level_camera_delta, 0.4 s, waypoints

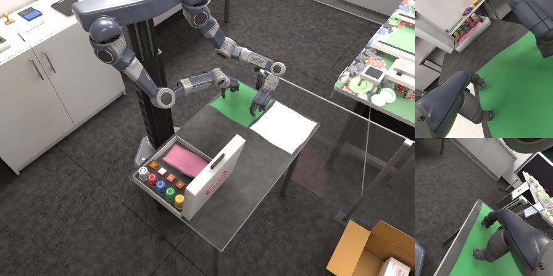R 92 1264 1264, 1 100 1, 65 -1 76, 60, tips 15 9 124, 23 84 125, 7 84 125, -10 40 66, -21 39 60. L 241 1263 1137, -1 100 -2, 65 2 76, 60, tips 15 -10 125, 24 -84 125, 7 -84 125, -10 -41 66, -22 -39 59. Base. Camera 1284, -2 80 60, 100 2 0

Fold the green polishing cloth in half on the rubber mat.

R500506500500500500499t500500500i500500500m500500500r500500500l500500500 L500505500500500500501t500500500i500500500m500500500r500500500l500500499 B500500500
